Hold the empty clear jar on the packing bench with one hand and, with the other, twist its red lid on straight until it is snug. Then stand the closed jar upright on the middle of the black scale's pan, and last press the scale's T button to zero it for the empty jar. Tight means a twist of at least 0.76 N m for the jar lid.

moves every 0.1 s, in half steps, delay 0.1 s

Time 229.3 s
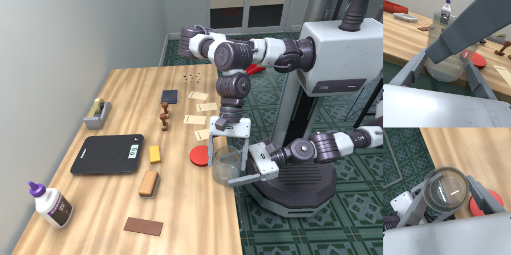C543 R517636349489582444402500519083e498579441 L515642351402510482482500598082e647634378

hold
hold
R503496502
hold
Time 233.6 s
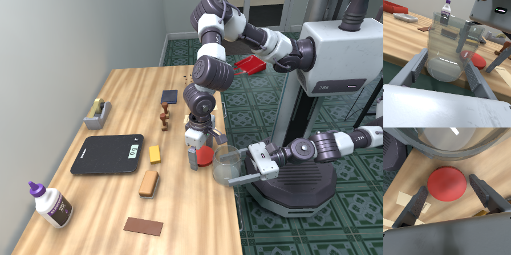C543 R500648370500600500450500413096e512553428 L515642351402510482482500598081e647634378

hold
hold
hold
R503498502
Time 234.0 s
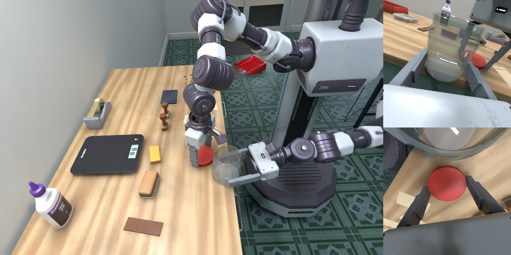C543 R499648371500600500450500413081e512553428 L515642351402510482482500598081e647634378

hold
R502496501
R501480503
R501460503500498500500
R502430504
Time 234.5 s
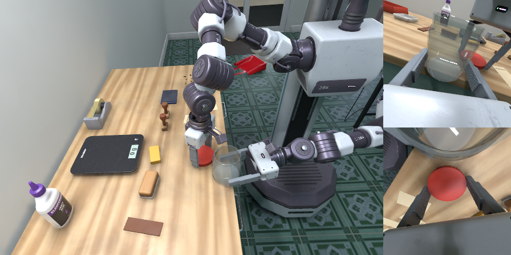C543 R499647371500600500450500413081e513553428 L515642351402511482482500598081e647634378

R502406504500496500500
R504388500500494500500
R513392491500490500500
R538422463500484500500
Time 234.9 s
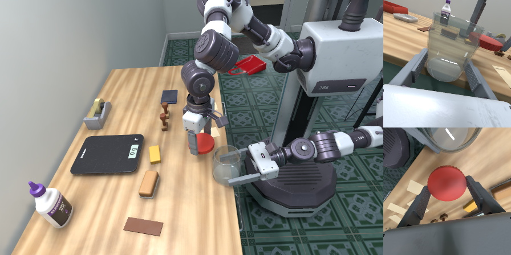C543 R499630371500600500453500412081e519544430 L515642352402510482482500598081e647634378

R564462437500476500500e542484441
R571492426500474500500
R565504435500476500500
R549508453500482500500e515512455
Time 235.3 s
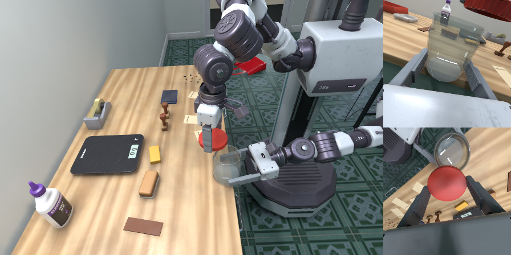C543 R510619360500600500466500406081e529538421 L515642351402510482482500598081e647633378

R537508469498488499500e503518466 L502496504500500500500
R520506484498494499500e496516481
hold
R502498501
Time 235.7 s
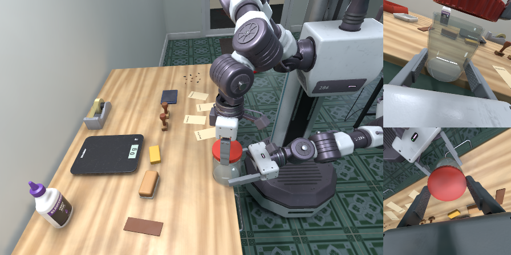C543 R517621352500600500475500403081e531540415 L515642351402511482482500598081e647633378

hold
hold
R502506504
R502516504
R503520502
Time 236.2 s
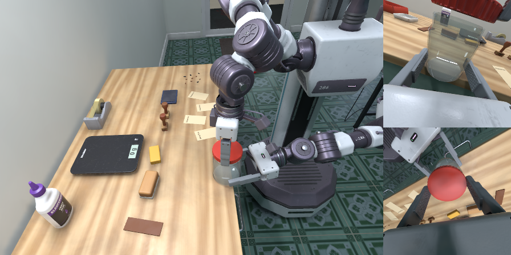C543 R517622352500600500476500403081e531540415 L515642351402511482482500598081e647633378

R502518501
hold
hold
R501510503
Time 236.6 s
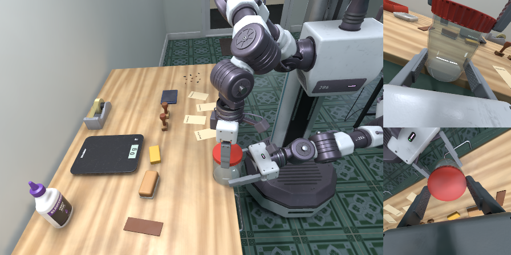C543 R517624352500600498475498403081e529542415 L515642351402511482482499598081e647633378

hold
hold
R501502503
R502494504
R502488504
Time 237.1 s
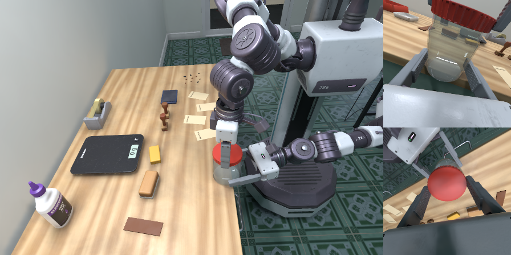C543 R517624352500600499476499403081e529542415 L515642351402511482482499598081e647633378

R502482504
R502484504
hold
hold
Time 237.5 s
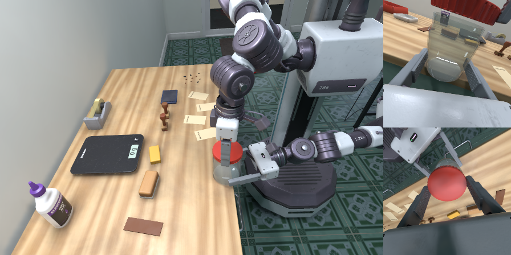C543 R517622352500600500476500403081e531540415 L515642352402511482482500598081e647633378

R502498501
hold
R502502501
R502508501
R502516501
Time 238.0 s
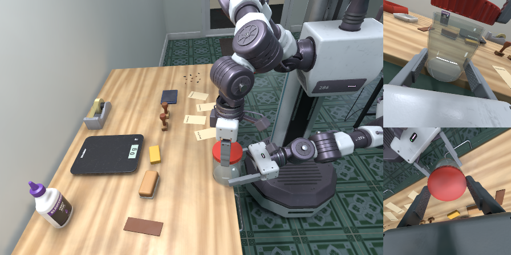C543 R517622352500600500475500403081e531540415 L515642351402511482482500598081e647633378

R503518502
R503514502
hold
hold
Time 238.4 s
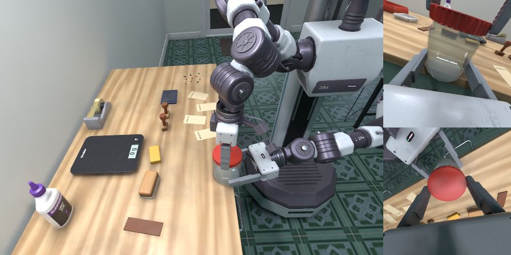C543 R517625352500600500476500403081e529542414 L515642351402511482482500598081e647634378

R501500503500530500500
R501502503500560500500
R501502503499590502500
R501502503499606502500
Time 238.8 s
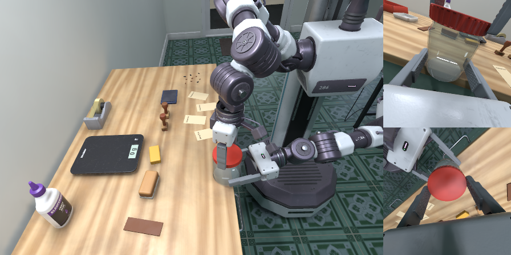C543 R517625352500600500451500413081e529542414 L515642351402511482482500598081e647633378

R501502503499614502500
R501502503500618500500
R501502503499616502500e497508493
R501502503499618502500e500502496
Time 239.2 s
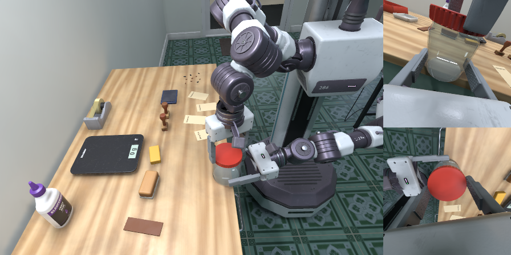C543 R517625352500600500404500473081e526545413 L515642351402511482482500598081e647633378

R501502503499618502500e503500495
R501502503499618502500
R501502503499618502500e500506493
R501502503499618502500e503502492
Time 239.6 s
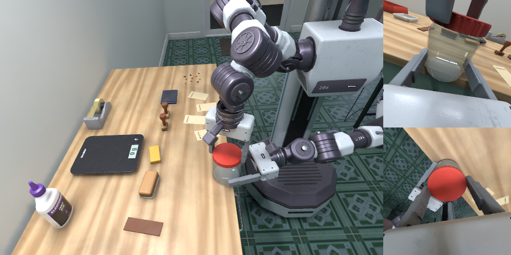C543 R517625352500600500414500551081e526545413 L515642351402511482482500598081e647633378

R501502503500618500500
R501502503502618501500e501504491
R501504503502616501500
R501502503501618503500e503500495
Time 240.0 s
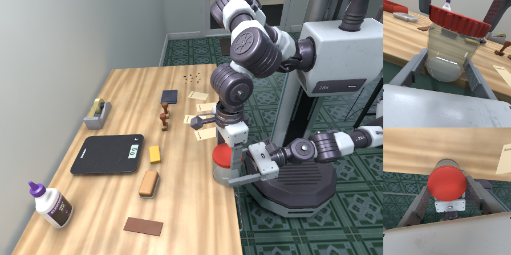C543 R517626352501600500478500597081e526545413 L515642351402511482482500598081e647633378

R502502504501618503500
R501502506500618500500e502502494
R501504503500616500500
R501502503500616500500e502504494
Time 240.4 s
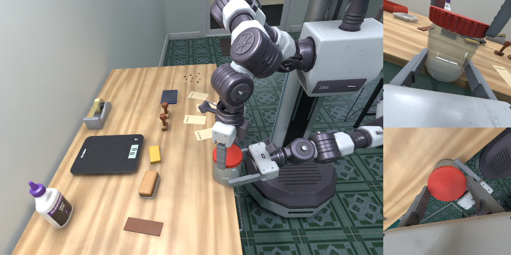C543 R517626352501600500555500583081e526545413 L515642352402511482482500598081e647633378

R501502503502618501500e503502492
R502502504500618500500e502502494
R502502504500616500500e500502496
R502504504500614500500
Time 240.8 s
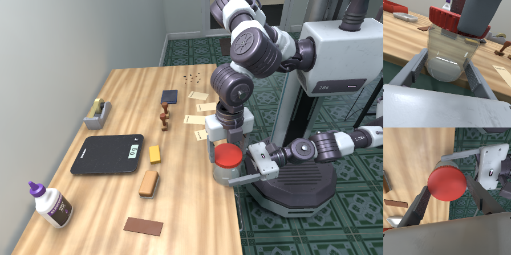C543 R517626352500600500598500517081e526545413 L515642351402511482482500598081e647633378

R501502503500602500500e497506493
R501504503500582500514
R501502503500548500500
R502500504500520500500
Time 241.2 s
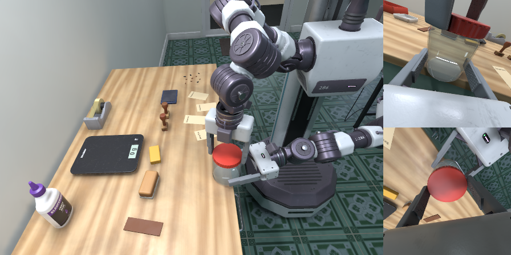C543 R517626352500600500589500455087e526546414 L515642351402510482482500598081e647633378

hold
R503496502500496500500
R503498502500472500500e510492495
R501498503500442500500
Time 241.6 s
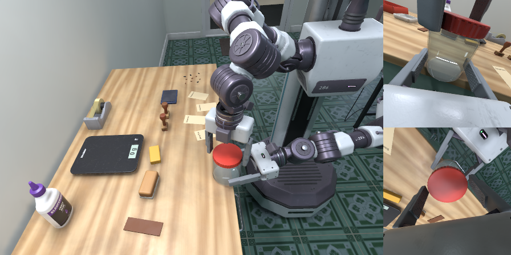C543 R517627352501600500589499454095e525546414 L515642351402511482482500598081e647633378

R502498504500414500500
R502498504500396500500
R502496501500390500500e509496494
R502496501500386500500e503504492
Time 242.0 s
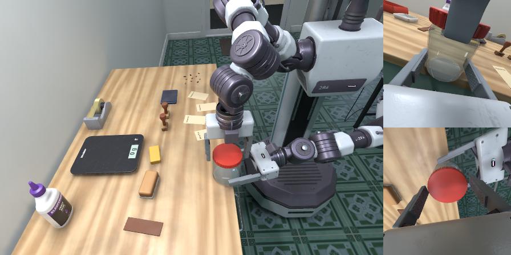C543 R517627352501600501599499514095e528543414 L515642351402511482482500598081e647633378

R502498501500386500500
R501498503500386500500e502504494
R503496502499386502500
R502498504500386500500e498506496
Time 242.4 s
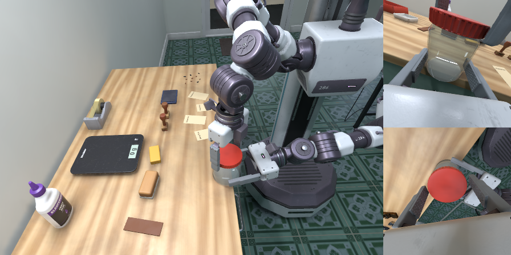C543 R517626352500600501559499580095e529543413 L515642351402511482482500598081e647633378

R502498501500384500500e499506494
R502498501500386500500e499506494
R502498501500388500500e500504496
R502496504500386500500e500502496
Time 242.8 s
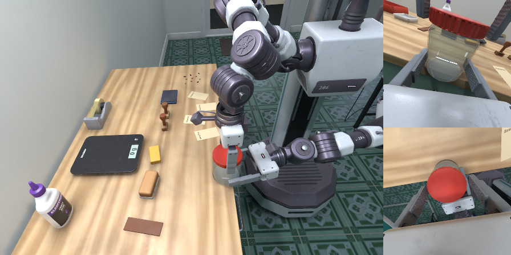C543 R517627352500600501483499599095e529543414 L515642351402511482482500598081e647633378

R502496504500386500500e500504496
R502498501500390500500e500504496
R502498501500402500500e499504494
R502498501500422500478
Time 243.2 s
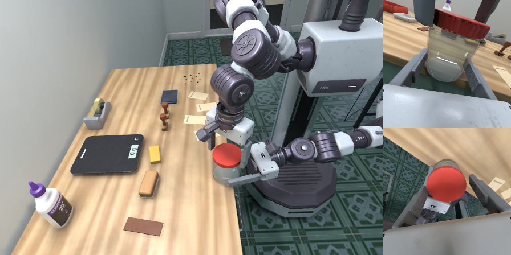C543 R517626352500600500419500558095e529543414 L515642351402511482482500598081e647634378

R503498502500454500500
L502498504
R502498504500496500500
R501498503
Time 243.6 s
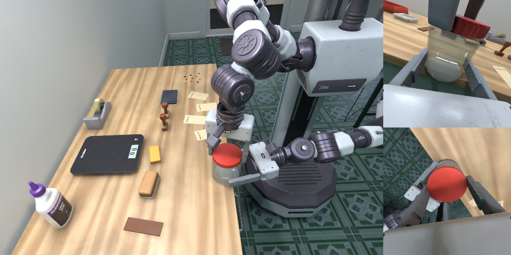C543 R517626352500600500406500533082e529542414 L515642351402511482482500598081e647633378

hold
R501498503499506502500
R501496503499530502500
R501496503499560502500
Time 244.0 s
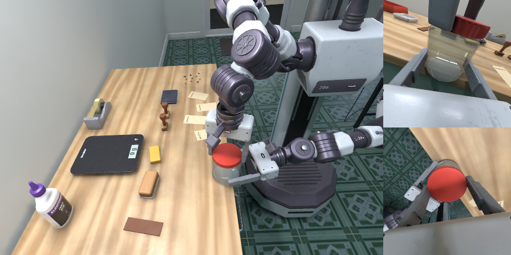C543 R517626352500600500406500535081e529542414 L515642352402511482482500598081e647633378

R502498501500588500500
R502498501500604500500
R502498501500612500500
R501498503499616502500e495512492
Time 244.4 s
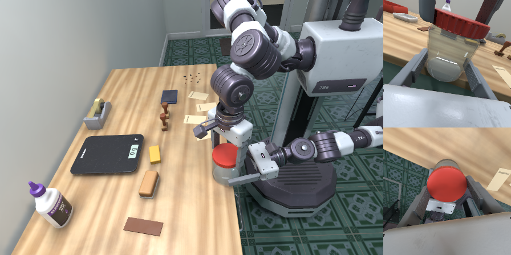C543 R517627352500600501445500583081e527545413 L515642352402511482482500598081e647633378

R502498504499614502500e503502495
R502498504499616502500
R503498502500614500500e503502492
R502500501500616500500
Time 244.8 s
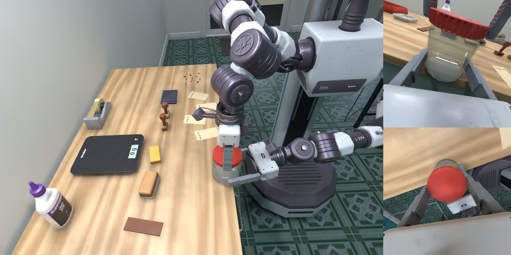C543 R517627352500600500522500598081e526546414 L515642352402510482482500598081e647634378

R502498501502614501500e505500492
R501498503500614500500
R501498503500614500500e500502496
R501500503500614500500e503500495
